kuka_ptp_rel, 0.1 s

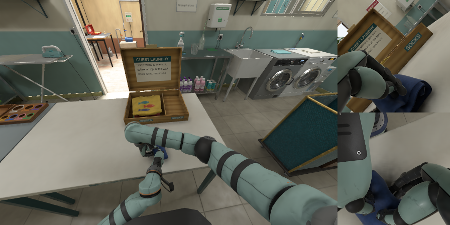R joints 64 5 -60 71 91 -129 6, 439 7 851, 25 -72 -65, -22 61 -76, 25, tips 13 20 105, 18 58 105, 3 58 105. L joints 12 12 -54 108 -27 -65 77, 413 -26 840, 55 -14 -82, -80 20 -57, 0, tips 11 -50 100, 17 -33 102, 3 -41 105. Torso joints 276. Base. Head -9 37. Camera 126 -12 1410, 73 -12 -68, -15 -99 1

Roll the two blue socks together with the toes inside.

R: PTP_REL {A1 0.11, A2 -0.10, A3 0.01, A4 -0.11, A5 0.07, A6 -0.04, A7 0.04}
R: GRIP(27.9)
R: SET_thumb({thumb_x 0.3, thumb_y -2.6, thumb_z 0.1})
R: SET_index({index_x 0.0, index_y 3.6, index_z 0.0})
R: SET_middle({middle_x -0.1, middle_y 2.1, middle_z 0.2})
